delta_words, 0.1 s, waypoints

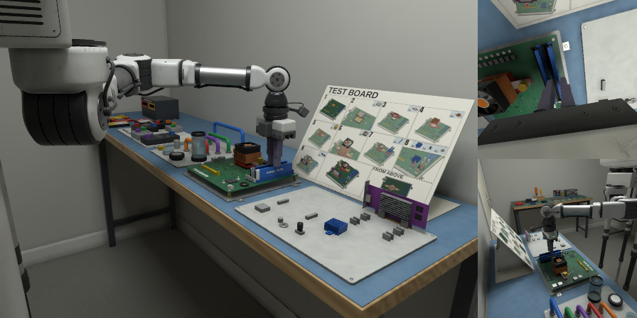R 100 285 921, 1 100 0, 57 0 -82, 13. Base. Camera 353, 0 29 96, 100 -1 0

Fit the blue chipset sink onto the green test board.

R right 5 up 6 near 13 tipleft 1 open 34 B500500500
